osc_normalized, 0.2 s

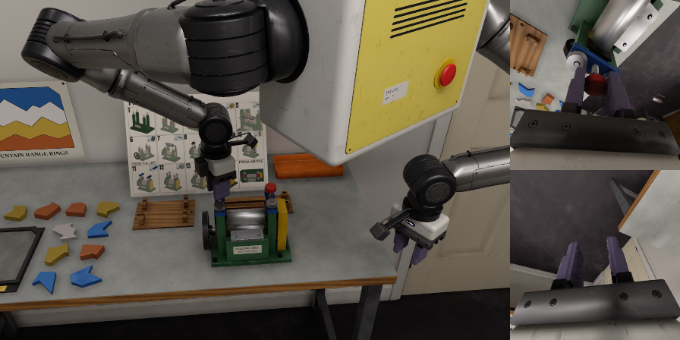R -93 -102 189, -1 0 -100, 100 5 -1, 32. L 296 111 202, 0 1 -100, -99 13 0, 26. Base. Camera -422 521 830, 66 -48 -57, -59 -81 -1

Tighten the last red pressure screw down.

[0.000, 0.000, 0.000, 0.000, 0.000, 0.000, 0.31, 0.000, 0.000, 0.000, -0.006, 0.006, -0.002, 0.12, 0.000, 0.000, 0.000]
